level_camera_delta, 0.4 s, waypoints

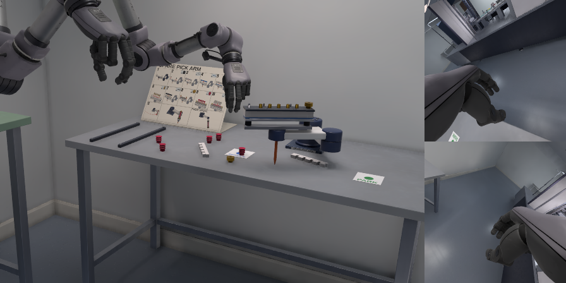R -199 156 985, 1 100 0, 89 0 -46, 32, tips 15 23 124, 23 71 125, 5 71 125, -11 40 66, -27 37 59. L 69 322 1503, 0 100 0, -23 0 97, 42, tips 15 -18 124, 23 -75 126, 5 -75 125, -11 -40 66, -27 -38 59. Base. Camera 564, 1 28 96, 100 -3 0

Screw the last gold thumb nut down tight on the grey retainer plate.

R500500500500500500501t500499500i500499500m500500500r500501499l500500500 L454533513500441500501t500500500i500500500m500500500r500500500l500500500
